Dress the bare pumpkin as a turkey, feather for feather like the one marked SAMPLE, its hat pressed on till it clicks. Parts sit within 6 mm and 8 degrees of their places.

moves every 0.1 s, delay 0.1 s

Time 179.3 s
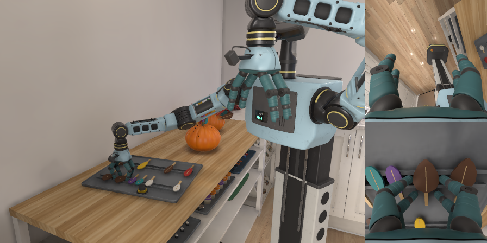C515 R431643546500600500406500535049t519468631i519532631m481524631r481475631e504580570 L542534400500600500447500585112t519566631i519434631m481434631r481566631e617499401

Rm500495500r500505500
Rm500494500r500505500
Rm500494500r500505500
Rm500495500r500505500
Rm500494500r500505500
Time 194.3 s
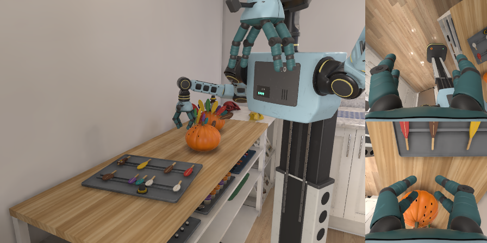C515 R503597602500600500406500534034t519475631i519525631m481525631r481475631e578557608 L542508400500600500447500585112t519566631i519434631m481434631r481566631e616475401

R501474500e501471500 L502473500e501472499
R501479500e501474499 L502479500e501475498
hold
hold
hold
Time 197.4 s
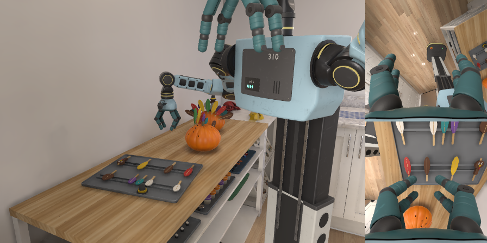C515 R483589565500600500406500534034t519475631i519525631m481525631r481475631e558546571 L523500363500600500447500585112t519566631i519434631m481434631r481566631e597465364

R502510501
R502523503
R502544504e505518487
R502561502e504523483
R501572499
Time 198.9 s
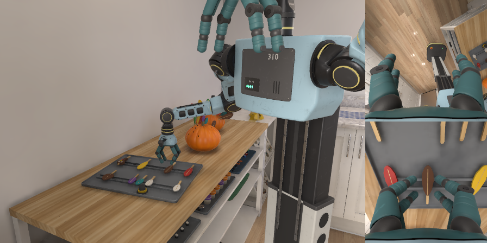C515 R483631564500600500406500534034t519475631i519525631m481525631r481475631e557558562 L523500363500600500447500585112t519566631i519434631m481434631r481566631e597465364

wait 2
R499507501500501500500
R499516503
R498523503500502500500
R499525503
R500523502
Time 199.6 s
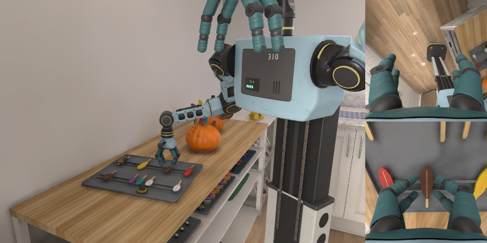C515 R482636564500600500406500535034t519475631i519525631m481525631r481475631e556559562 L523500363500600500447500585112t519566631i519434631m481434631r481566631e597465364

R501519501
R501514500
R501510500
R501506500
hold
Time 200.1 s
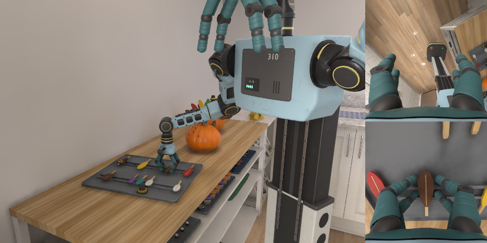C515 R482643565500600500407500536034t519475631i519525631m481525631r481475631e553561560 L523500363500600500447500585112t519566631i519434631m481434631r481566631e597465364

R501501500
hold
R501500500t500505500i500495500m500496500r500505500
hold
Rt500505500m500496500r500505500
Rt500505500m500501500r500501500
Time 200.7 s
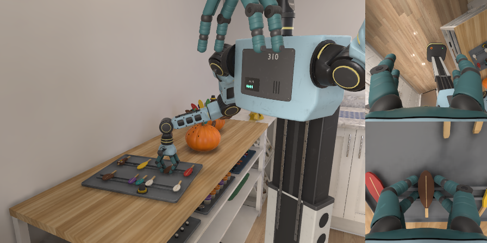C515 R482643565500600500407500536028t519478631i519522631m481523631r481477631e553561560 L523500363500600500447500585112t519566631i519434631m481434631r481566631e597465364

Rt500507498i500489497m500489497r500512496
Rt500514494i500476490m500476491r500524490
Rt500514494i500475489m500475490r500524490
R501496500t500512495i500477491m500477491r500522491
R501493500i500478491
R501488500
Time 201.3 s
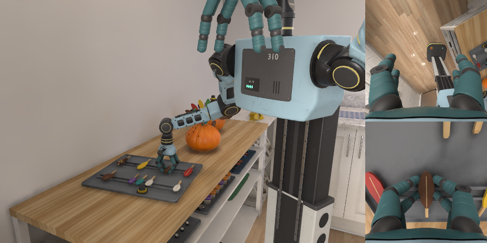C515 R482643565500600500407500536022t519481630i519520630m481522631r481480631e553561560 L523500363500600500447500585112t519566631i519434631m481434631r481566631e597465364

R502485501
R502482501
R502482500
R501486500
hold
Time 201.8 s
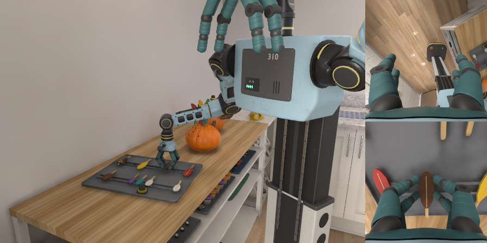C515 R482638565500600500407500536022t519481630i519520630m481522631r481480631e555560561 L523500363500600500447500585112t519566631i519434631m481434631r481566631e597465364

hold
hold
hold
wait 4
R502488512494504503500
R502477526487509506500
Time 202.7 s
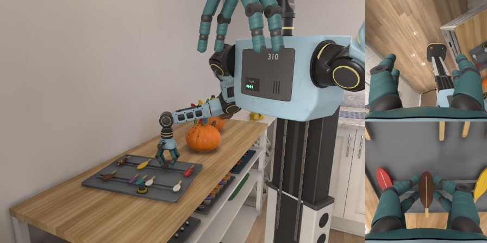C515 R482636565500600500407500536022t519481630i519520630m481522631r481480631e555559561 L523500363500600500447500585112t519566631i519434631m481434631r481566631e597465364

R504468547478514513500
R507465562473517520500t500513496i500477490m500476490r500524490
R511466571475518531500t500515495i500474488m500473488r500527488
R513468574482518540500t500516493i500471486m500470485r500529486
R516473568493518547500t499517493i500470486m500469485r500531485
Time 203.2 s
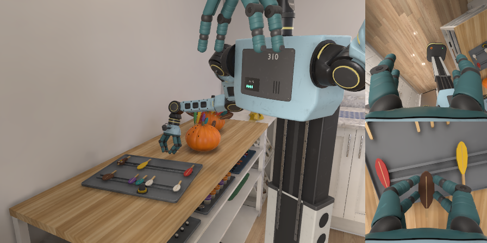C515 R483624584476593473416493553021t519482630i519519630m481521631r481480631e560557562 L523500363500600500447500585112t519566631i519434631m481434631r481566631e597465364

R519477560502519549500
R520481549509520549500
R521484541515521548500
R521487532519523545500
R521489525523525542500
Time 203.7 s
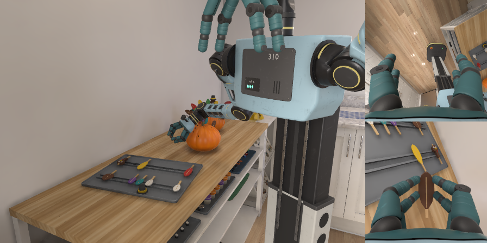C515 R488614605420558488451446568020t519482630i519518630m481521630r481480631e568564549 L523500363500600500447500585112t519566631i519434631m481434631r481566631e597465364

R521492517526527537500
R519493510527529531500
R517495503526528524500
R514497498523525518500
R511499497519521512500
